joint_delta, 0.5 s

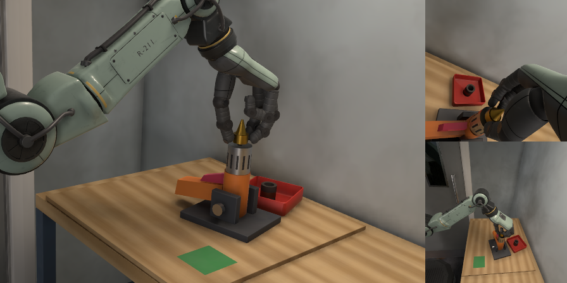R joints 2 31 96 -10 -92 12, 739 -34 182, -1 0 -100, 95 -30 0, 27, tips 19 33 149, 31 78 150, 8 79 149, -13 50 75. Torso joints 729. Camera 24 -684 450, 68 68 -29, 72 -69 8

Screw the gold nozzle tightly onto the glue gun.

R596545417825482052501t501500500i500499500m500500500r500499505
